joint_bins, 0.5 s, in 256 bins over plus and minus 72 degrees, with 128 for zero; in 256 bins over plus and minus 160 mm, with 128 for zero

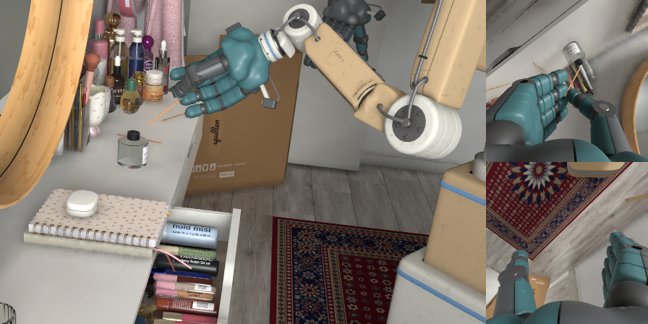R joints 51 12 46 14 -95 -84, 662 -241 93, 0 0 -100, 0 100 0, 156, tips 0 -96 181, 43 93 184, 14 93 184, -14 93 184, -43 93 184. L joints -9 18 121 -22 -73 -71, 473 470 151, 60 56 -57, -39 83 40, 0, tips 0 11 180, 43 -10 183, 14 -10 183, -14 -9 183, -43 -9 183. Torso joints 681. Camera -623 1373 605, 66 -65 -39, -67 -74 11

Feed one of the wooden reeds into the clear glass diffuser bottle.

128 128 128 128 128 128 255 128 128 128 128 128 128 128 128 128 128 128 128 128 128 128 132 142 130 141 118 168 0 128 128 128 128 128 128 128 128 128 128 128 128 128 128 128 128
